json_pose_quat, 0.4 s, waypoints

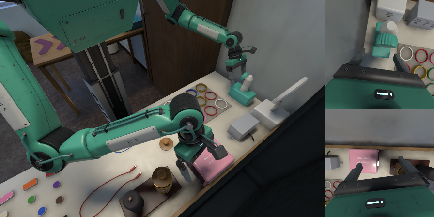R 584 -34 1005, 35 1 -94, 1 -100 0, 110. L 444 537 909, 49 -9 -87, -19 -98 -1, 86. Base. Camera 634 -213 1479, -47 42 -78, 70 71 -5
{"right": {"position": [0.584, -0.034, 1.005], "rotation": [0.001, -0.984, -0.007, -0.175], "gripper": 0.110}, "left": {"position": [0.444, 0.537, 0.909], "rotation": [0.021, 0.962, -0.091, 0.257], "gripper": 0.086}, "base": [0.000, 0.000, 0.000]}

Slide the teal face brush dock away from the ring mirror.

{"left": {"position": [0.443, 0.535, 0.858]}}
